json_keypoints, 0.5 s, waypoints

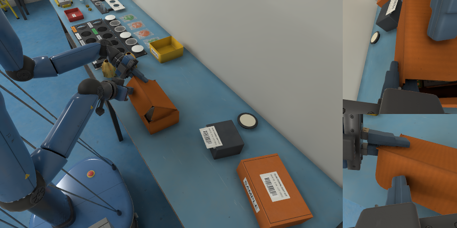R 396 27 942, 65 39 -65, 51 -86 0, 0. L 473 60 928, 40 -82 -40, -62 8 -78, 8. Base. Camera 218 -615 1578, 32 55 -77, 87 -50 0
{"right": {"points": [317.7, -19.5, 1020.6, 390.5, 35.5, 941.9, 400.8, 18.4, 942.0]}, "left": {"points": [425.1, 159.0, 976.8, 464.6, 61.5, 917.4, 482.2, 59.3, 939.4]}, "base": [0.0, 0.0, 0.000]}

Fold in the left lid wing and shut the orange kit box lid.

{"right": {"points": [327.2, -5.4, 984.2, 409.4, 37.3, 907.3, 416.7, 18.3, 907.2]}, "left": {"points": [413.5, 158.8, 962.4, 463.0, 61.3, 911.8, 473.5, 59.9, 928.9]}, "base": [0.1, 0.0, 0.000]}
